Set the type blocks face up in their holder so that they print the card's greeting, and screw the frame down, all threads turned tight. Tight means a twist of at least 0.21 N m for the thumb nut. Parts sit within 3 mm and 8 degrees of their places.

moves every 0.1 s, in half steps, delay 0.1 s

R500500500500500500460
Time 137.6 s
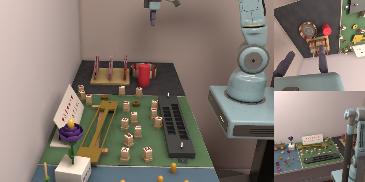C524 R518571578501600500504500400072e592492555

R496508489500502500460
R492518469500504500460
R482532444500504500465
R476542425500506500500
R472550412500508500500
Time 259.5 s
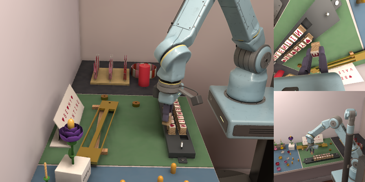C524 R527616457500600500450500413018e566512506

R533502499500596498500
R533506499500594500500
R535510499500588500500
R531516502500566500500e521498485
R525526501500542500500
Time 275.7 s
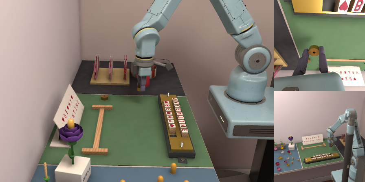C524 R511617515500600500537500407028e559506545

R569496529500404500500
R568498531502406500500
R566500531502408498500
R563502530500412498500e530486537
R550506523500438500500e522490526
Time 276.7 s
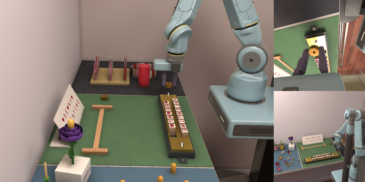C524 R538617527500600500600500504028e573499558

R500500500500500500500
R500500500
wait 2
R500502500
R500506500
R502510500
R502512502
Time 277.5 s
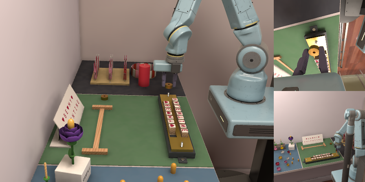C524 R538618527500600500600500504028e572499558

R502510502
R502510500
R500510500
R500510502
R502510500
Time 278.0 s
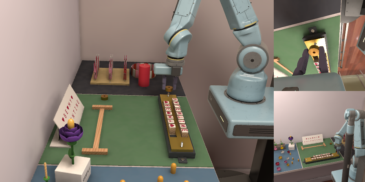C524 R538621527500600500600500504028e569500557

R500512500
R498512500
R500510500
R500510500
R500512500
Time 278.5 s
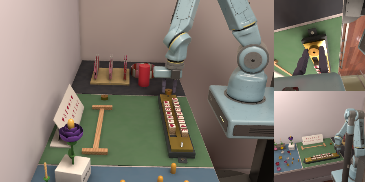C524 R538624527500600500600500504028e566502556

R500510500
R500506500
R500500500
hold
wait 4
R499500496500528500500
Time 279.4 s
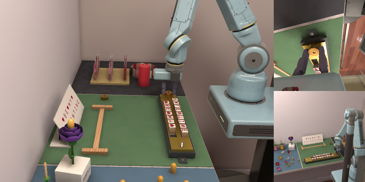C524 R538626527500600500600500504028e565503555

R498500492500560500500
R498500490500580500500
R496500491500592500500
R494500491500596500500
R492500491498598500500
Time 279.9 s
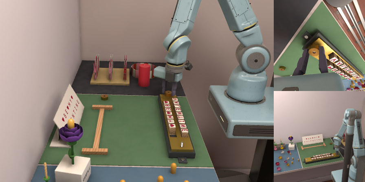C524 R538626525500600500581500442028e566502549

R491500494498598500500
R489500496500598500500
R487500498500598500500
R488500500500596500500
R486500503500598500500
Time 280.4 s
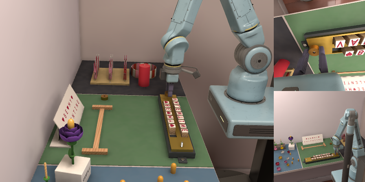C524 R536626523500600500502500400028e567501541

R489500506498598500500
R489500508498600500500
R490500510500600500500
R492500512500598500500
R495500513500594500500
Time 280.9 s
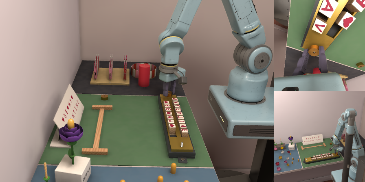C524 R533626524500600500420500440028e568502534

R497500513500584500500
R498500511500568500500
R502500508500540500500
hold
hold
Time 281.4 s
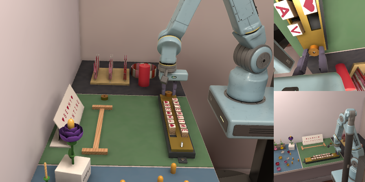C524 R532626526500600500400500496028e569502529

R500504502500498500510
R498506502
R502504512
R506496521
R511496522500500500500
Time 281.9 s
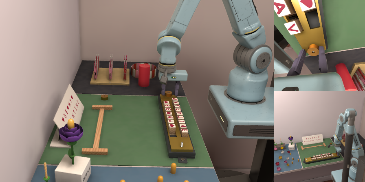C524 R531627528500600500400500496038e568502530

R520498520
R531498512
R535498503
R535498493
R528498486
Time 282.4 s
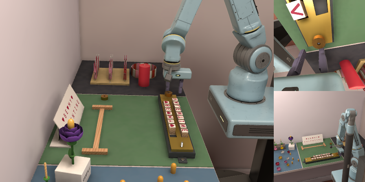C524 R537627532500600501400500497038e570501532

R520498479
R512498471
R503498467
R497498468
R492498471
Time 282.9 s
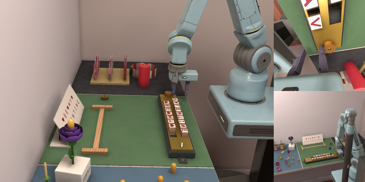C524 R541627527501600501400501497038e573500529

R489500474
R479500478
R471498488
R471498496e487506507
R474500501
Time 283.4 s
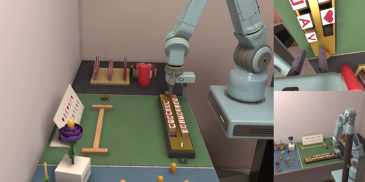C524 R537627521501600500400501496038e572501526

R473500510
R477500517
R487500525
R498500529
R502500530
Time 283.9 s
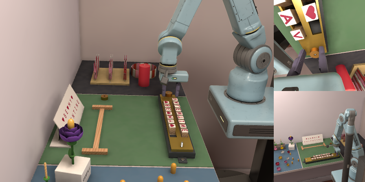C524 R532627525500600500400500496038e569502529

R506502529
R512502526
R521502520
R529502512
R535502503
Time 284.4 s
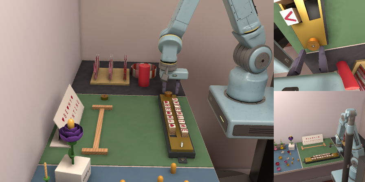C524 R533627532499600500400499497038e569502533

R533502493
R528502488
R520500479
R515500472
R503500467
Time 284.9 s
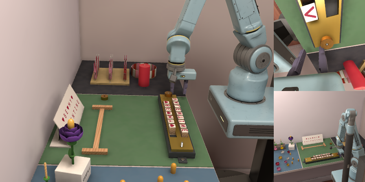C524 R541627530500600501400500497038e572500532

R497500468
R492500471
R486500472
R480500480
R473500487
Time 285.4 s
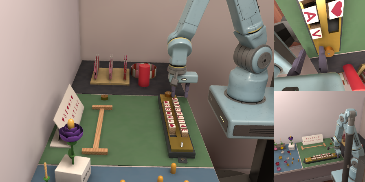C524 R540627523501600501400501496038e572501527

R471500496
R472500502
R473500510
R479500517
R487500525
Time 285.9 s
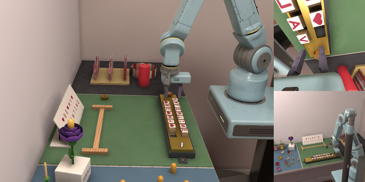C524 R533627522500600500400500496038e570502527

R496500529
R502500530
R506500527
R511500524
R521502520
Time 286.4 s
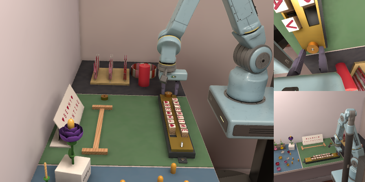C524 R531627529500600500400500496038e568502531

R529502512
R533502501
R531502494
R528502488
R522500479
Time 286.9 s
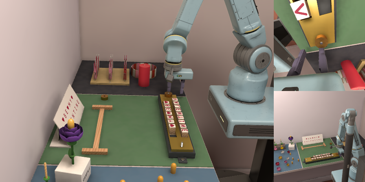C524 R538627532500600501400500497038e570501533

R514500471
R505500466
R499500457
R493500457
R485502468
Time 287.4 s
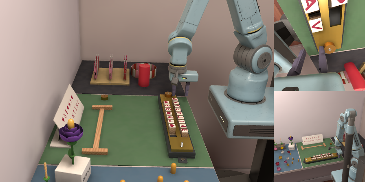C524 R541627526501600502400501497038e573500529

R477500476
R470500484
R468500494
R472500502
R473500510
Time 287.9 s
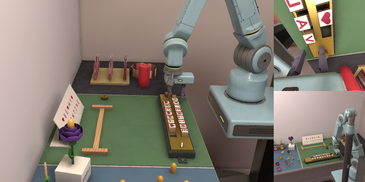C524 R536627521501600500400501496038e571502526

R475502517
R481500528
R487502535
R495502527
R498500509
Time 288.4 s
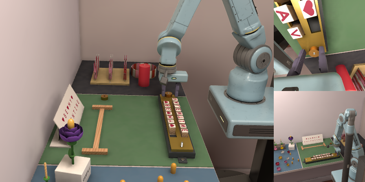C524 R531627526500600500400500496038e568503529

R496500501
hold
hold
hold
R501500496500476500500
R505500495500458500481
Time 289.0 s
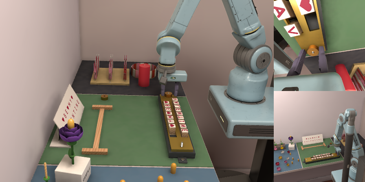C524 R531627526500600500400500493038e568503529

R504500497500470500500
hold
hold
hold
hold
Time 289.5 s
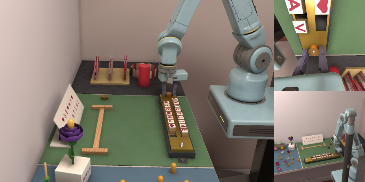C524 R532627526500600500403500475028e567503530

hold
R500500500500506500500
R500500500500510500500
hold
R500500500500506500500
hold
